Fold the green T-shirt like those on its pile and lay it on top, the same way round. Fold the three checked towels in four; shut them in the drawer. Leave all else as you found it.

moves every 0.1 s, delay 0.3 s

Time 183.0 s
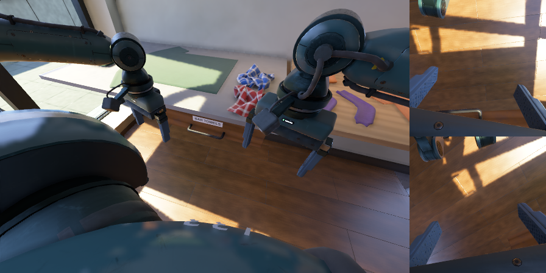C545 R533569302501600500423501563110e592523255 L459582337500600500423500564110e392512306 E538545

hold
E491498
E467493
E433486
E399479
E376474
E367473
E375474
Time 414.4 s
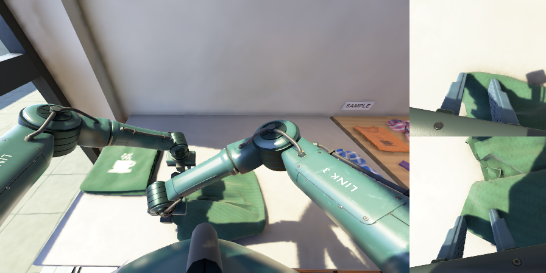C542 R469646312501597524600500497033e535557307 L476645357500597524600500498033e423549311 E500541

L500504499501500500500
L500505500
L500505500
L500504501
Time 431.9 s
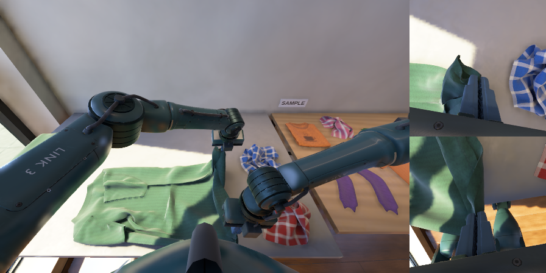C542 R518620289486599500599514498002e595542297 L519621365501593537600500499003e455543311 E500541

B500491500
hold
hold
B500500500
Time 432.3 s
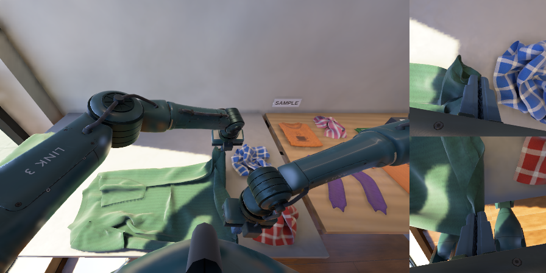C542 R518621289486599500599514498002e596542297 L519620365501593537600500499003e456543311 E500541

hold
hold
hold
hold
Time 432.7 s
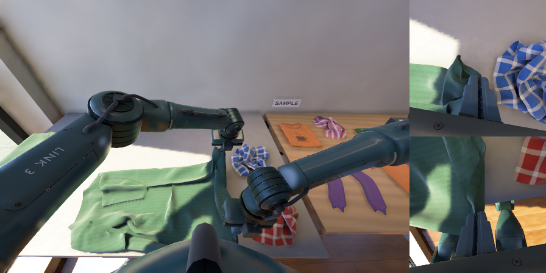C542 R518620289486599500599514498002e596542297 L519620365501593537600500499003e456543311 E500541

hold
R500505500500500501500 L500505501
R500510499 L500510502501500500500
R500516499500500502500 L500516503502500500500
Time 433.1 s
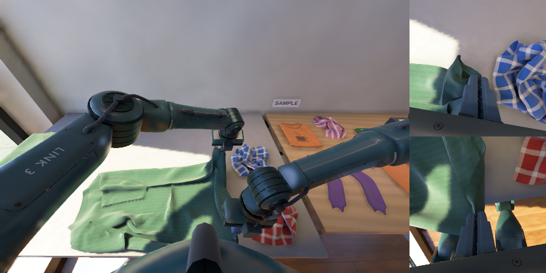C542 R518620289486599500599514498002e597542297 L519620365501593537600500499003e456543311 E500541

R500519498500500503500 L501520503503500500500
R501521498500500503500 L501523503503500500500
R501522499500500503500 L500522504504500500500
R501522499500500503500e503513496 L500522503504500500500
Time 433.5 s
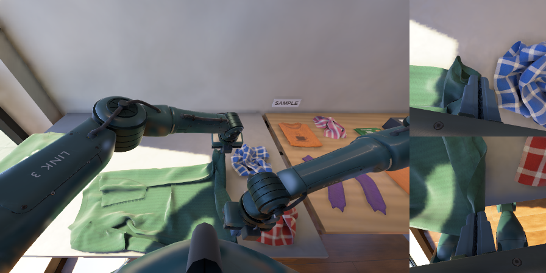C542 R518625289484599500599516498002e597545297 L519625366501592539600500499003e457546310 E500541

R501522498500500503500e502511497 L501522502503500500500
R501522499500500503500 L501522502502500500500e506521495
R502522498500500503500 L502522502
R502519499500500503500 L502520502501500500500
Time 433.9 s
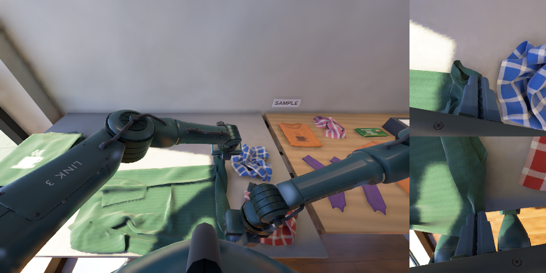C542 R518636288480598500598520499002e598552295 L519636367501590544600500499003e461554309 E500541

R502517499500500503500 L502516502
R502513500 L501512501501500500500
R501509499500500502500 L501509500
R500504500
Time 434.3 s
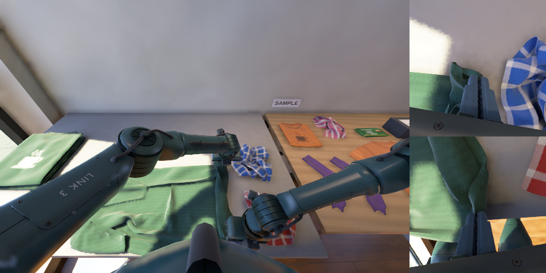C542 R519643288476597500597524499002e599556293 L520643368501589545600500499003e463560306 E500541

hold
hold
hold
R500500500500500500510 L500500500500500500510
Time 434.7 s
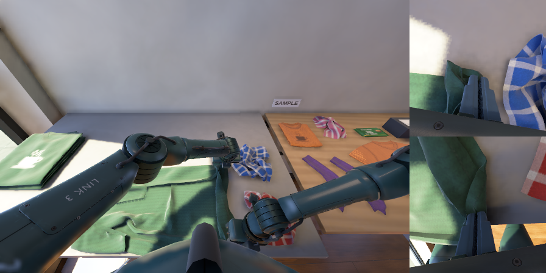C542 R519647287474597500597526499002e601559292 L521646368501589545600500498003e465563305 E500541

R501500500500500500520 L500500500500500500519
hold
R500499500500500500520 L500500500500500501516
R500497500500500499500 L500498500
R500492501500500498500 L499493499499500500500
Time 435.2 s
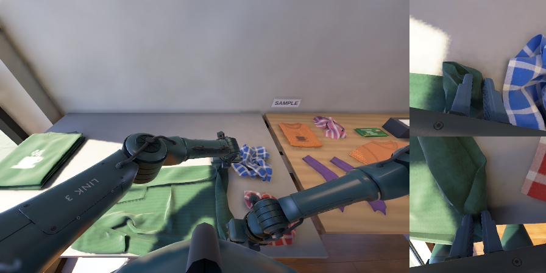C542 R520647287474597500597526499017e601559292 L521646368501589545600500498021e465563305 E500541

R500475502500500496500 L496476497498500500500
R500459503500500494500e494472510 L491460495496500500500
R501459504501496493500e493469511 L486458493495496499500
R504468505501491494500e496472507 L480467492495491498500
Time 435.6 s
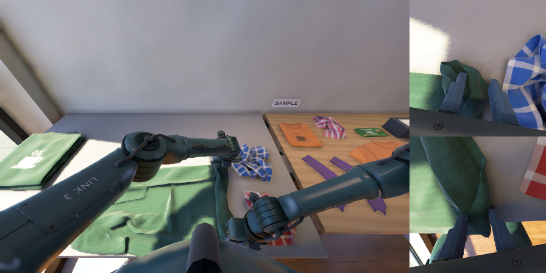C542 R520642288477597500597523498033e600556293 L520642367500590544600500498032e462560307 E500541

R510476508501487495500e502475501 L474475491494487498500
R515478511501485496500e508475496 L468478491494486498500
R520481514501485496500 L461480491494485498500
R524483516501485496500 L456482490494484498500
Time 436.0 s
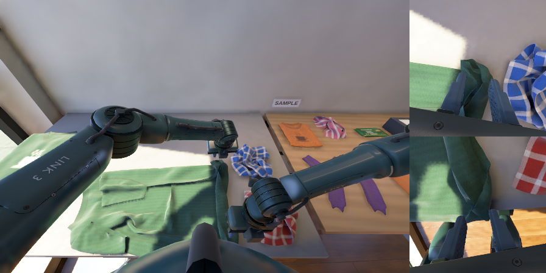C542 R522627290486599500599514510033e599544295 L512628364498593538600499509032e451548312 E500541

R528485517502484496500 L452483490494484499500e459483500
R530486518502484497500 L450485490494484499500
R531488519502484496500 L449488490495484498500
R531490519501484496500 L449490489495484498500e458488491
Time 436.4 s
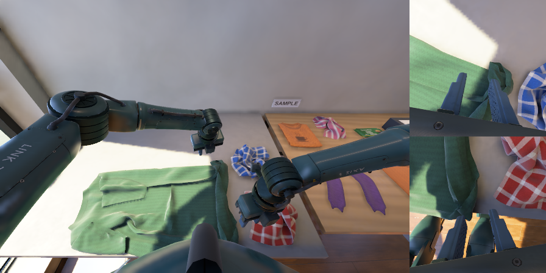C542 R530621295491600499595509529033e604538292 L497621361493595530596498529032e439543313 E500541

R530493519501484496500e513492483 L450492489494485498500e460490490
R529495518502485496500e511493486 L453494490494485498500e465494488
R527497518502484497500e509495488 L457496490495484498500e468496487
R524499516501483498500 L461499490496483498500e472498488
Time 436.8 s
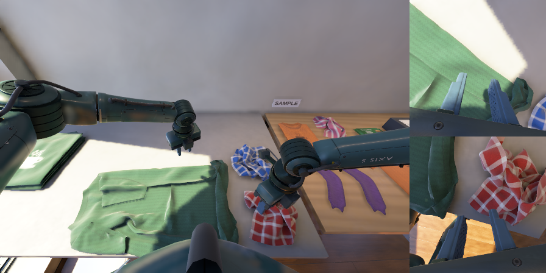C542 R545615304497600499585504552033e613531282 L473615356490597520585498552032e417536310 E500541

R522500515500483499500 L463500490497482497500e471501486
R521500515501483499500e508506490 L464500491498482497500e474499485
R521500515501482499500e510510488 L465501491498482497500
R520500514500481500500 L466500491498483497500
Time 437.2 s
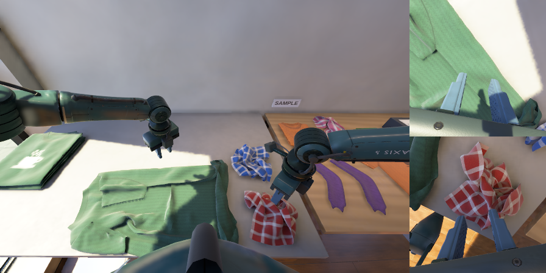C542 R555614310500600500570501571033e617530276 L456614353490599512570499571032e403535304 E500541

R520500515500482500500 L466500491498483497500
R520501515500482500500 L467500491498482497500
R519500514501482499500 L468500491498482497500
R519500514501482499500 L469500492498482497500
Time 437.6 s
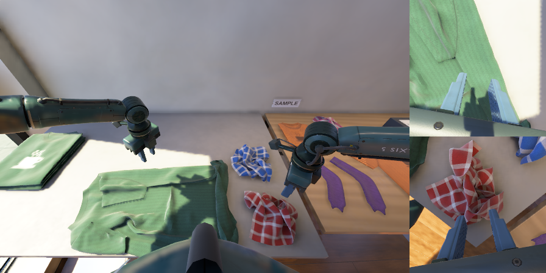C542 R563614316500600500552500585033e619533273 L443615350492599508553498585032e395535299 E500541

R519500514500482500500 L470500491499483497500
R519500514500483500500 L471500491499483496500
R516500512500484500500 L474500492499484497500
R514500511500486500500 L477500494498486497500
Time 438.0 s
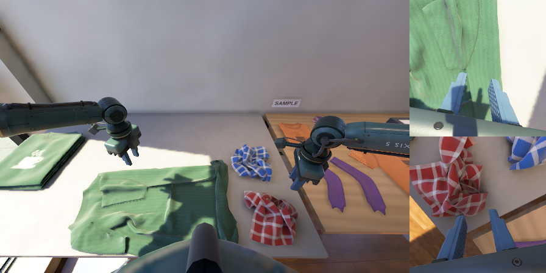C542 R571614322500600500528500596033e621534271 L429615346495600503528498596032e386536292 E500541

R511500508500489500500 L483500495499490498500
R508500506500493500500 L489500496499493499500
L495500498499496500500
R501501501500499499500
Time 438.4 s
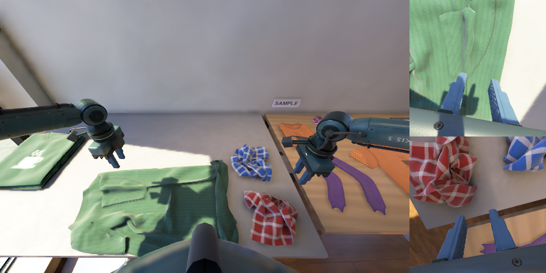C542 R578614327500600500505500600033e621535269 L418615343499600501505499600032e378538283 E500541

L500501500500500500500
hold
hold
B499503500
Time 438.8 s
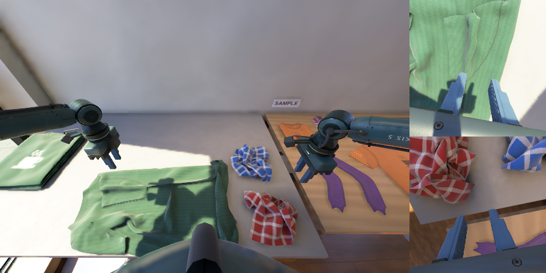C542 R579615327501600500502500600033e621535270 L417615343500600500502500600032e377538283 E500541

B498508500
L499500500 B496515500
B494521501
B493527501
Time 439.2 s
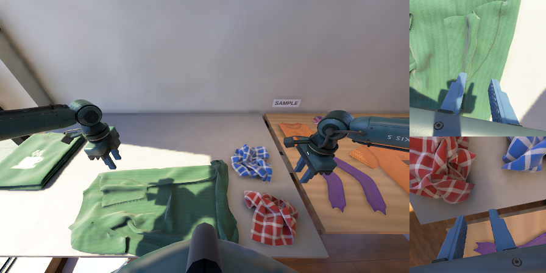C542 R579615327500600500502500600033e621535270 L417615343500600500502500600032e377538282 E500541

B492531500
B491533500
B491535501
B490536501
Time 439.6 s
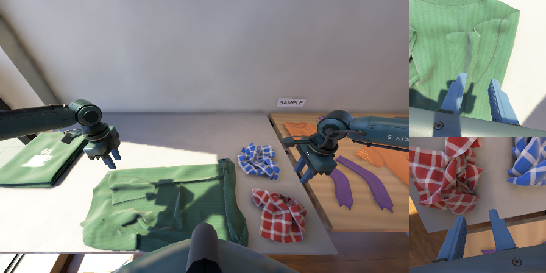C542 R579615327500600500502500600033e623535270 L417615343500600500502500600032e378538283 E500541

B490536500
B491534500
B492532501
B493528501
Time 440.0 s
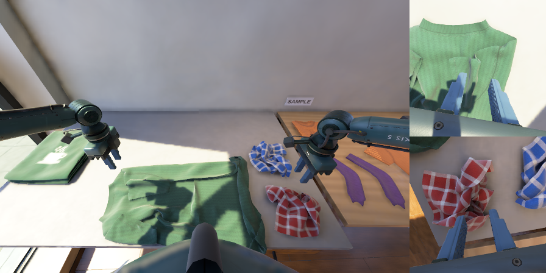C542 R579614327501600500502500600033e621535270 L417615343500600500502500600032e377538282 E500541

B494523501
B495518500
B497512500
hold
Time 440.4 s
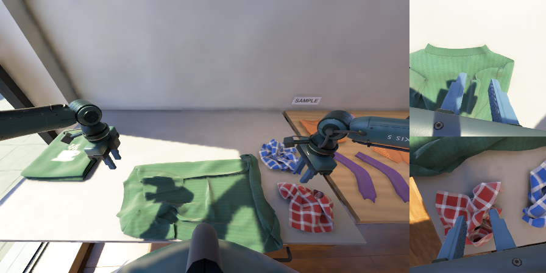C542 R579614327501600500502500600033e622535270 L417615343500600500502500600032e377538283 E500541

hold
hold
hold
hold
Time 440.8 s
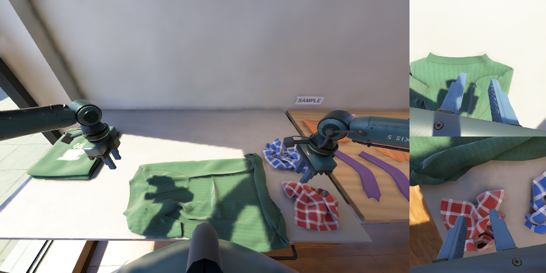C542 R579614327501600500502500600033e621535270 L417615343500600500502500600032e377538282 E500541

hold
hold
R497500506 L507500496
R494500513 L515500492
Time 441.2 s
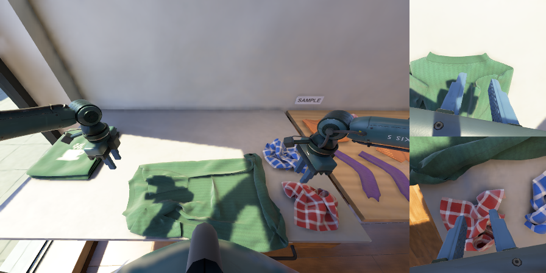C542 R579614327501600500502500600033e621535270 L417615343500600500502500600032e377538283 E500541

R490500521 L524500488
R488501526 L531500484
R486500529 L534500482
R486500529 L535500482
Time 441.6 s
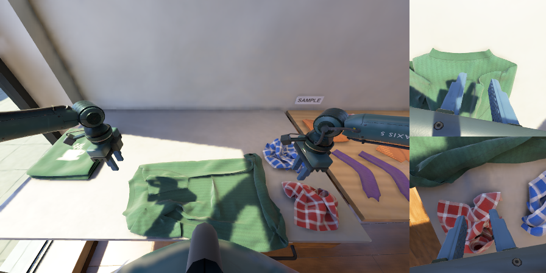C542 R577615332501600500502500600033e618534275 L423615340500600500502500600032e377538283 E500541

R486500530 L534500482e508497510
R487501530 L535500482e510496512
R487501529 L534500482e512497513
R486500529 L534501482
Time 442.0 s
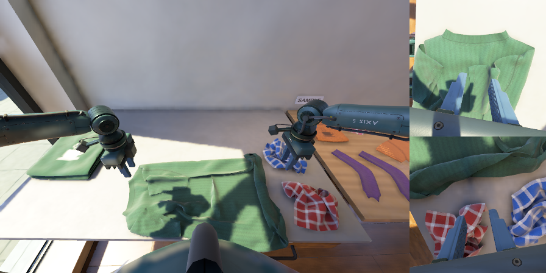C542 R571615345500600499502501600033e610535285 L437615332500600501502499600032e380538287 E500541

R487500527 L531500483
R489500523 L527500486
R492500517 L520500489499500499500
R495500512 L514500492
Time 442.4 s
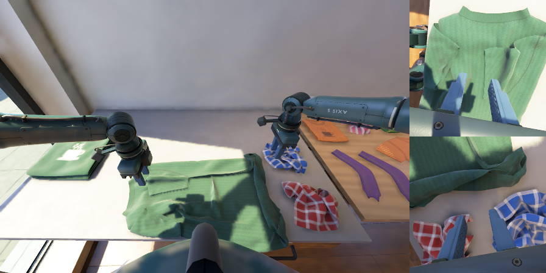C542 R566615357500600499502501600033e601537294 L450615324500600501502499600032e386537292 E500541

R497500506 L507500496
R499500502 L503500499
hold
hold
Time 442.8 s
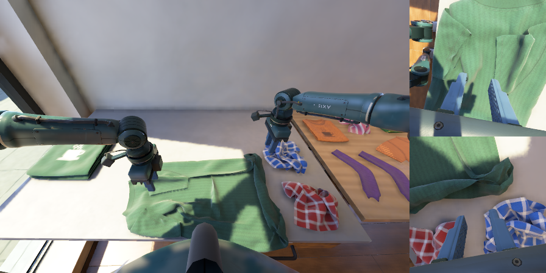C542 R563615362500600500502500600033e596538298 L457615320500600500502500600032e389537295 E500541

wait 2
B500502500
B500509500
B500518500
B500524500
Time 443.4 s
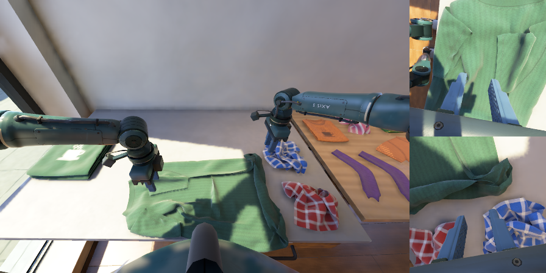C542 R563615362500600500502500600033e596538298 L457615320500600500502500600032e389538295 E500541

R498499500500500500500 B500525500
B500521500
B500513500
B504505500
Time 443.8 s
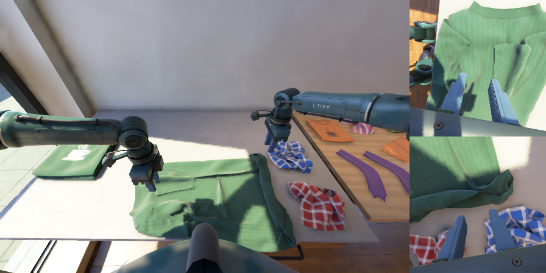C542 R563615362500600500502500600033e597538298 L457615320500600500502500600032e389537295 E500541

B515500500
B530499499
L500501502 B541499499
B541500499
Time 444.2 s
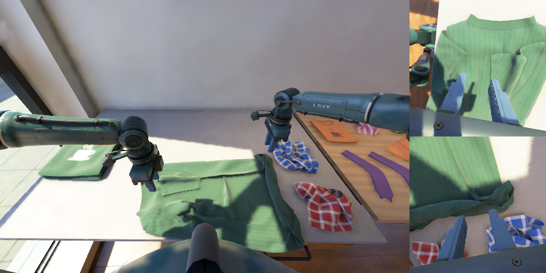C541 R563614363500600500502500600033e596538299 L457615321500600500502500600032e389538296 E500541

B529500500
hold
hold
hold
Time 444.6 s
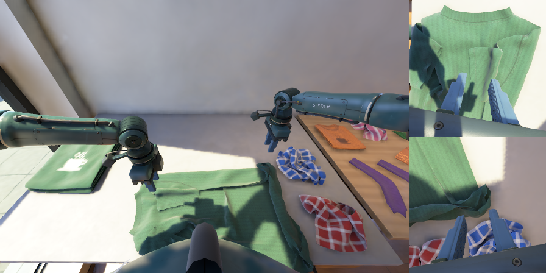C542 R563615362500600500502500600033e596538295 L457615320500600500502500600032e389537292 E500541

hold
hold
hold
hold
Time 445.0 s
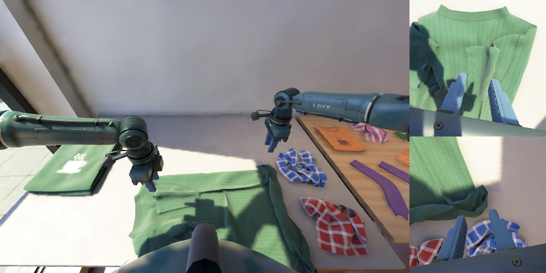C542 R563615362500600500502500600033e596538298 L457615320500600500502500600032e389538295 E500541

R500501500 L500501500
R500507500e500506500 L500506500e500506500
R500515500e500515500 L500515500e500515500
R500522500e500522500 L500523500e500522500
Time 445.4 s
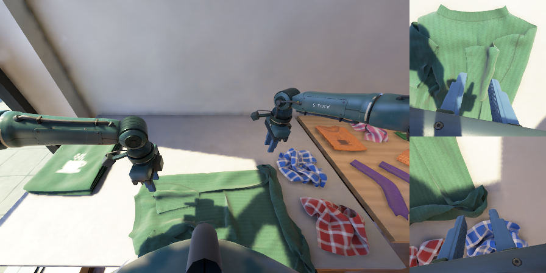C542 R563615362500600500502500600033e596538298 L457615320500600500502500600032e389538295 E500541

R500526500e499525500 L500527500e501525501
R500527500e499525500 L500526500e500525500
R500526500e500524500 L500524500e500524500
R500520500e500520500 L500520500e500520500
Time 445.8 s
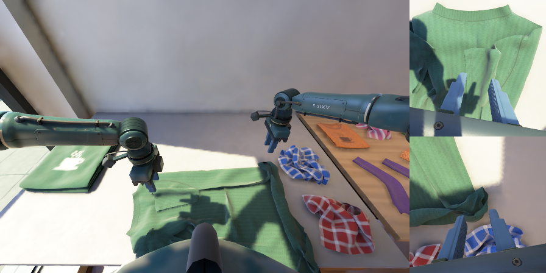C542 R563615362500600500502500600033e596537298 L457616320500600500502500600032e389536295 E500541

R500513500e501516499 L500514500e500516499
Le499509499
hold
hold
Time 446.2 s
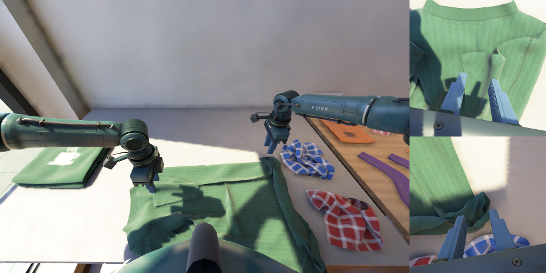C542 R563616362500600500502500600033e596538298 L457616320500600500502500600032e389538295 E500541

hold
hold
R500504501 L500505500
R499509501 L499509499
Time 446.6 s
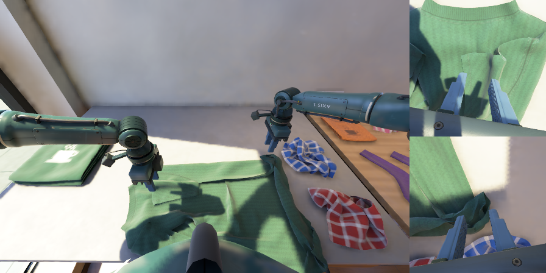C542 R563614362500600500502500600033e596538298 L457614320500600500502500600032e389537295 E500541

R499514501 L499515498
R499518501 L498519498
R500519501 L498521497
R499519501 L498520498
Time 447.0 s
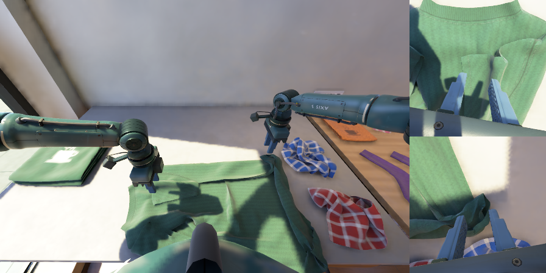C542 R563618362500600500502500600033e595540298 L456618320500600500502500600032e389539295 E500541

R499517501 L499518498
R499516501 L499516498500500501500
R500512501 L499513498
R500508501 L499509499
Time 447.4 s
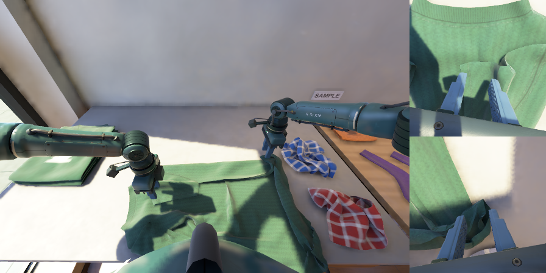C542 R562625363500600500502500600033e594543299 L456625319500600500502500600032e389542295 E500541

hold
R500501500 L500501500
hold
hold
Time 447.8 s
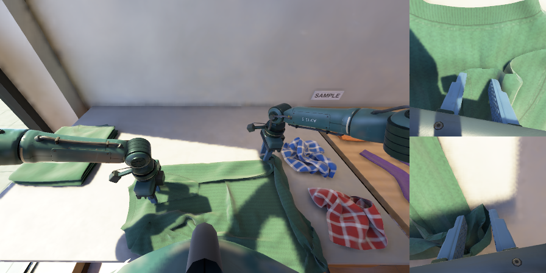C542 R562629363500600500502500600033e592546300 L455630318500600500502500600032e390545296 E500541

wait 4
L500502500
L500503500
L500504500
L500504500
L500504500
L500504500
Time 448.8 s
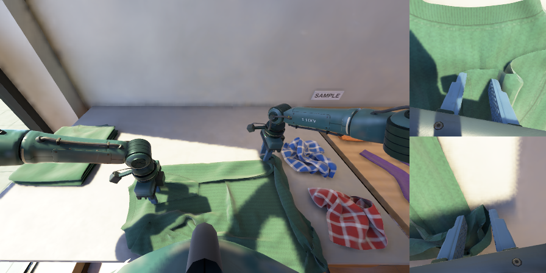C542 R562629363500600500502500600033e593546300 L455631318500600500502500600032e390546296 E500541

L500504500
L500505500
L500504500
L500500500
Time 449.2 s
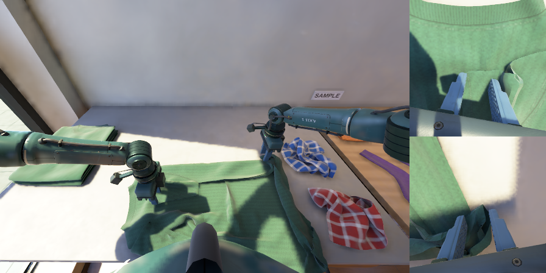C542 R562629363500600500502500600033e593546300 L455633318500600500502500600032e391547296 E500541

hold
hold
hold
hold
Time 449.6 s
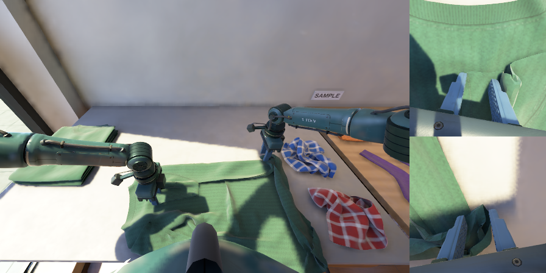C542 R562629363500600500502500600033e592546300 L455633318500600500502500600033e391547296 E500541

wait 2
R500501500 L500500499
R500503500
R500504500
R500504500
R500504500
R500504500
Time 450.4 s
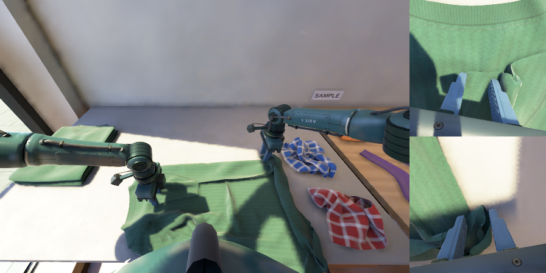C542 R562630363500600500502500600033e592546300 L455633318500600500502500600032e391547296 E500541

R500504500
R500504500
R500505500
R500500500 L500500500
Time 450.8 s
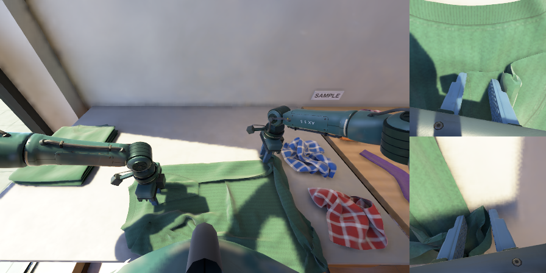C542 R562632363500600500502500600033e592547300 L455633318500600500502500600032e391547296 E500541

hold
hold
hold
hold
